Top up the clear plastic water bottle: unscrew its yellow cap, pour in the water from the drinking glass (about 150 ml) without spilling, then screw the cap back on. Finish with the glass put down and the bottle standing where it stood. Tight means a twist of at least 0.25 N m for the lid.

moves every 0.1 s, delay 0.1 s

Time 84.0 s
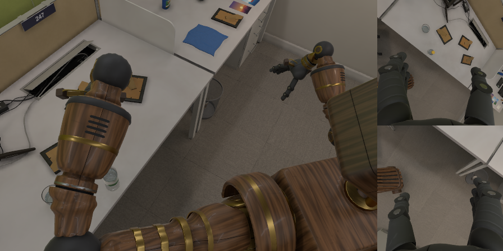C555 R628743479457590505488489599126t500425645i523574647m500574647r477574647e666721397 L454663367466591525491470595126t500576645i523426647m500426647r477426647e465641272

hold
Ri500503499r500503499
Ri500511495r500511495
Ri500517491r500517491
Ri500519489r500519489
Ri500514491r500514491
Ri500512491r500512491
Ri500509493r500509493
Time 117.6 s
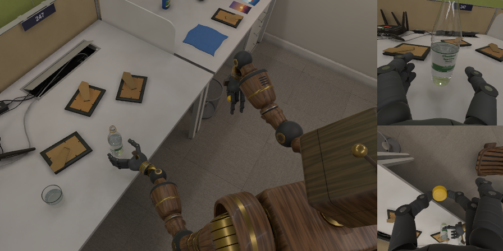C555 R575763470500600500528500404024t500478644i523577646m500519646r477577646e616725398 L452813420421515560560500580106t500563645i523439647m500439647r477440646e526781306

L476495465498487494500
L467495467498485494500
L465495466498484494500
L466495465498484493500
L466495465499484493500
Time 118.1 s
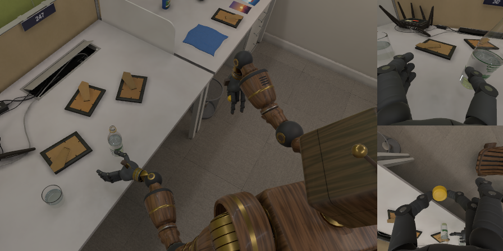C555 R576763471500600500528500404024t500478644i523577646m500519646r477577646e616725398 L437811401411527537538497593106t500563645i523439647m500439647r477440646e515778299

L465495465498484494500
R499500500 L464495464498484494500
L465495465498484493500
L466494466498484493500
L468494467498485494500
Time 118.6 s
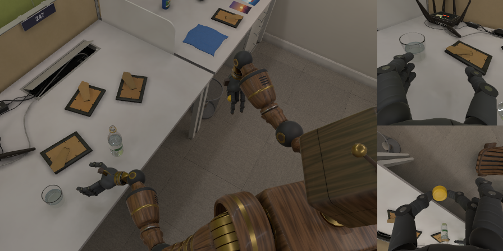C555 R576763471500600500528500404024t500478644i523577646m500519646r477577646e616724398 L417809382408539509509498600106t500563645i523439647m500439647r477440646e501771298

R500499499 L470495470499487494500
R499500500 L475497475499489495500
L482497483499492497500
L490498490499495498500
hold
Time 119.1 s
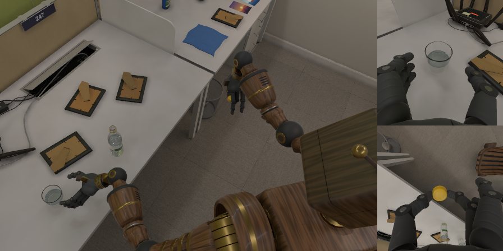C555 R575763471500600500528500404024t500478644i523577646m500519646r477577646e616724398 L404807369412547490489500599106t500563645i523439647m500439647r477440646e493765299

hold
hold
hold
hold
hold
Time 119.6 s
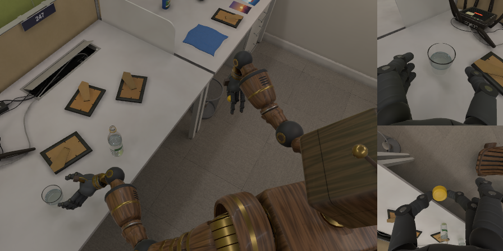C555 R575763471500600500528500404024t500478644i523577646m500519646r477577646e616724398 L403807368412547489488500599106t500563645i523439647m500439647r477440646e492765299

L501499501
L501499502
hold
R500499500 L501500500
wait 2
L496503499t500496500i500504500m500503500r500503500
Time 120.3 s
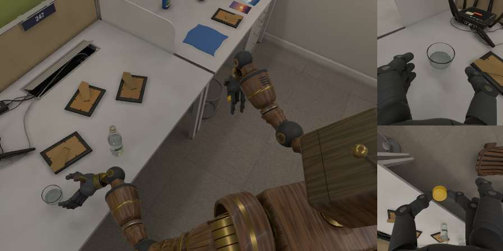C555 R576763471500600500528500404024t500478644i523577646m500519646r477577646e616724398 L404807369412547489488500599106t500563645i523439647m500439647r477440646e493765300

L491508499i500501500m500501500
L486515498t500488501i500505501m500505501r500507501
L482520497t500499500i500501500m500501500r500502500
L480522497t500492501i500505500m500505500r500505501
L480521497t500503499i500500499m500501499r500499500
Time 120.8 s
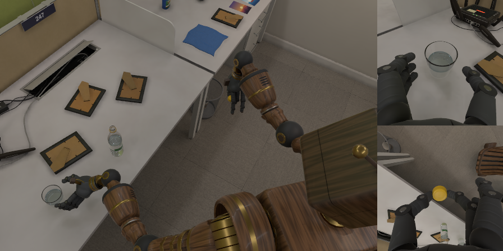C555 R576763471500600500528500404024t500478644i523577646m500519646r477577646e616724398 L396815368412547489488500599096t500556646i523443647m500442647r477444647e493764306

L484516497t500497500i500502500m500501500r500502500
L488511497t500504499i500498500m500499500r500498500
L491508496m500499500
L493505498
L497503501
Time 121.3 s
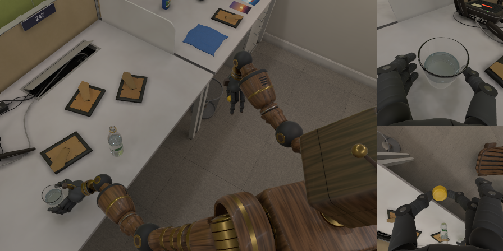C555 R575763470500600500528500404024t500478644i523577646m500519646r477577646e616724398 L389822366412547489488500599097t500558645i523443647m500443647r477444647e492762313

L500501503
hold
hold
L500499499
hold
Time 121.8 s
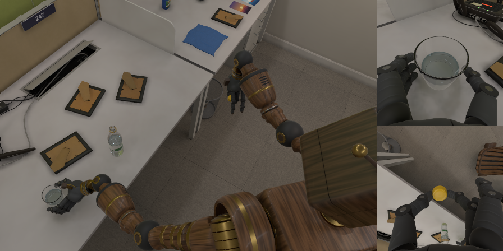C555 R576763471500600500528500404024t500478644i523577646m500519646r477577646e616724398 L388823368412547489488500599098t500559645i523443647m500443647r477444647e492762314

hold
L500500498
Lt500490500i500507500m500508500r500507500
Lt500487500i500511500m500511500r500511500
Li500511500m500511500
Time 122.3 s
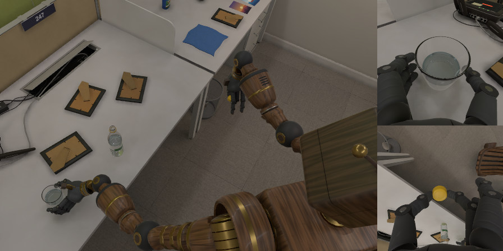C555 R575763471500600500528500404024t500478644i523577646m500519646r477577646e616724398 L388823367412547489488500599091t500555645i523446647m500446647r477447647e492762314

R500499499 Li500511500m500511500r500511500
L500499500t500496500i500511500m500511500r500511500
L500499500t500496500i500511500m500512500r500511500
L500500500t500494500i500499500m500499500r500512500
Lt500498500i500501499m500501499r500501499
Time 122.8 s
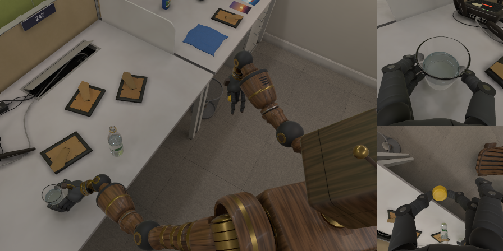C555 R575763471500600500528500404024t500478644i523577646m500519646r477577646e616724398 L388823367412547489488500599070t500548645i523460647m500460647r477461647e492762314

L500499499t500485499i500507499m500507499r500505499
Lt500473496i500515498m500515498r500511498
Lt500469495i500515498m500515498r500514498
Lt500467493i500518497m500519497r500518497
L500499501i500518497
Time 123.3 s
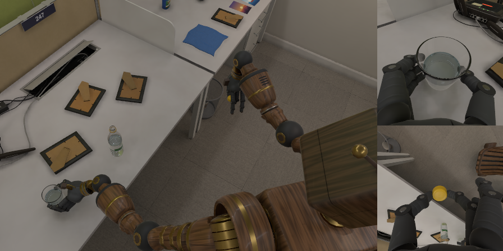C555 R575763471500600500528500404024t500478644i523577646m500519646r477577646e616724398 L388823367412547489488500599067t500545645i523461647m500460646r477462647e492762314

hold
Lr500518497
hold
hold
L500499500
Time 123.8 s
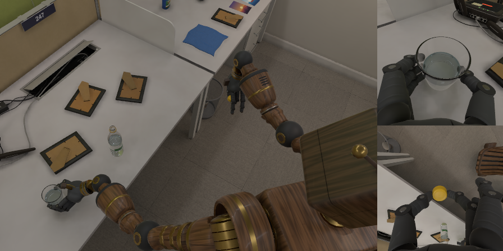C555 R575763471500600500528500404024t500478644i523577646m500519646r477577646e616724398 L388823367413547489488500599067t500545645i523461646m500460646r477462647e492762314

hold
L500499499
L500499498500500501500
R500499499
R501500501 L501498501
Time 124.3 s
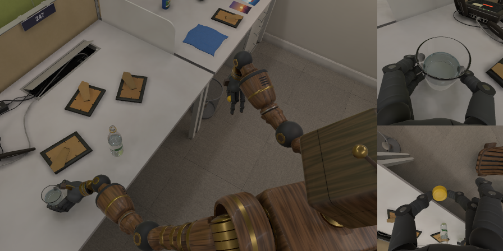C555 R575763470500600500528500404024t500478644i523577646m500519646r477577646e616724398 L388823366412547489488500599067t500545645i523461646m500461646r477462647e492762314

L501492502
L501485501
L503474503500502500500
L508468505499503500500
R501498498 L516467512498505500500
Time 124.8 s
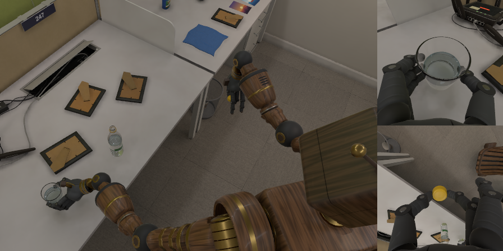C555 R575763471500600500528500404024t500478644i523577646m500519646r477577646e616724398 L389815368412547491490501599067t500545645i523461646m500460646r477462647e490762308

L523472519497508500500
L527476523496510501500
L528479523495510501500
R500499500 L528480524495510500500
R500500500 L527480524495510500500
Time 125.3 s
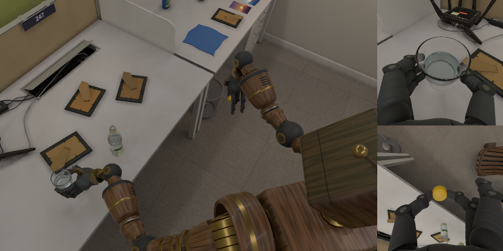C555 R576763471500600500528500404024t500478644i523577646m500519646r477577646e616724398 L403802379411546502506508599067t500545645i523461646m500461646r477462647e492764302

L528480524496510500500
R500499499 L529481524496510500500
L530480525495511501500
L529480526495511501500
R502500500 L529481526496511500500
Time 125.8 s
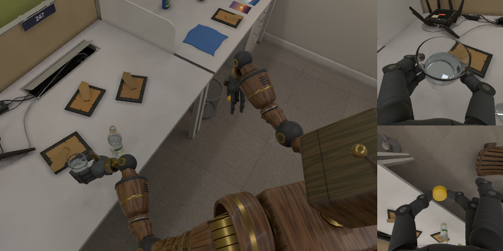C555 R575763471500600500528500404024t500478644i523577646m500519646r477577646e616724398 L419792393413547515525517595067t500545645i523461646m500461646r477462647e497768303

L529480526496510500500
L528481525494509500500
L526481525492509501500
L521484524489507503500
R500499499 L517486523486505504500
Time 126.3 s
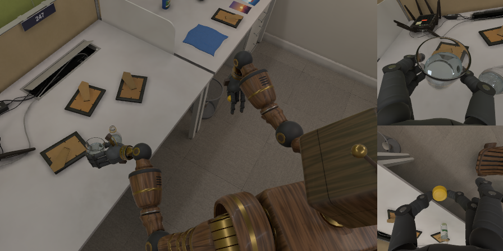C555 R576763471500600500528500404024t500478644i523577646m500519646r477577646e616725398 L433783406416548524541529586067t500545645i523461646m500461646r477462647e505772312

L513489520484503504500
L509491517484501505500
L506493513487501504500
L504495509490500503500
L503497504495500502500
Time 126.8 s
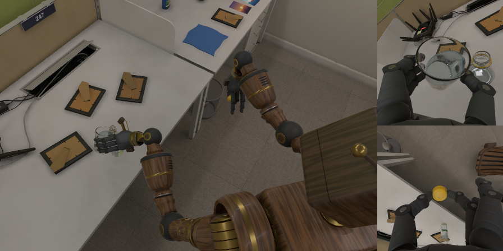C555 R576763471500600500528500404024t500478644i523577646m500519646r477577646e616725398 L439779416413546515541554573067t500545645i523461646m500461646r477462647e514772328

L502498499
R501498498 L501497498
R502499500 L501497500500500500500
R502500502 L501498502
L501499502
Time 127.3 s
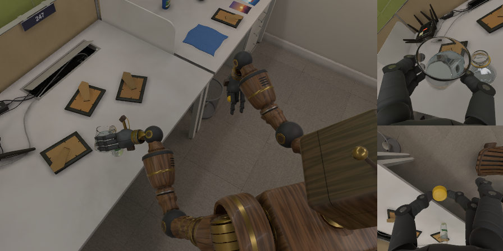C555 R575763470500600500528500404024t500478644i523577646m500519646r477577646e616724398 L439778416412546513540557572067t500545645i523461646m500461646r477462647e515772328

hold
hold
hold
hold
L500498497
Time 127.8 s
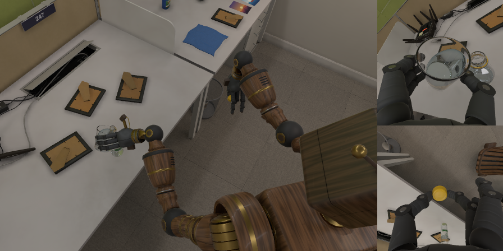C555 R576763471500600500528500404024t500478644i523577646m500519646r477577646e616724398 L439779416412546513540557572067t500545645i523461646m500461646r477462647e515772329

hold
L501498497
hold
hold
L501498499
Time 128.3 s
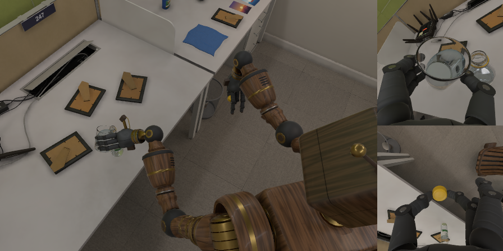C555 R576763471500600500528500404024t500478644i523577646m500519646r477577646e616725398 L439779416412546513540557572067t500545645i523461646m500461646r477462647e515772328

hold
hold
hold
hold
L501498499
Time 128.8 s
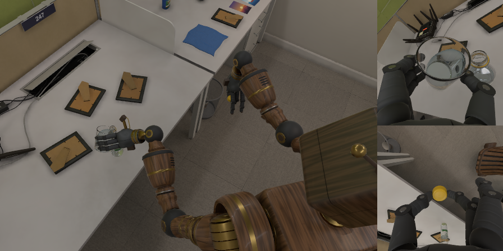C555 R575763471500600500528500404024t500478644i523577646m500519646r477577646e616724398 L439779416412546513540557572067t500545645i523461646m500461646r477462647e515772328

hold
R502499500
hold
R501499499 L501498500
L501499501499500501500
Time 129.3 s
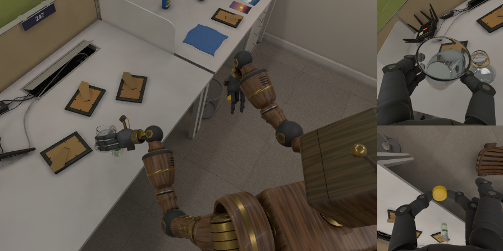C555 R575763471500600500528500404024t500478644i523577646m500519646r477577646e616724398 L439779416412546513540557572067t500545645i523461646m500461646r477462647e515772328

L501501503497500501500
L501502505494500502500
L502499505492500503500
L502497503491500503500
L502495501491500503500
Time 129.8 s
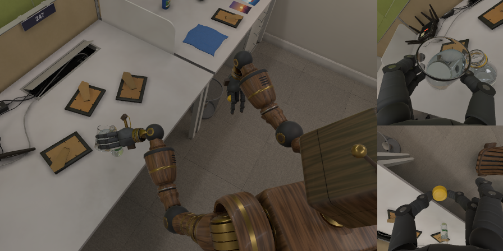C555 R575763471500600500528500404024t500478644i523577646m500519646r477577646e616725398 L439780418410543509538565566067t500545645i523461646m500461646r477462647e517771333

L501494499490500503500
L501495498490500503500
L501496498492500503500
L501496499494500503500
L501496501495500502500
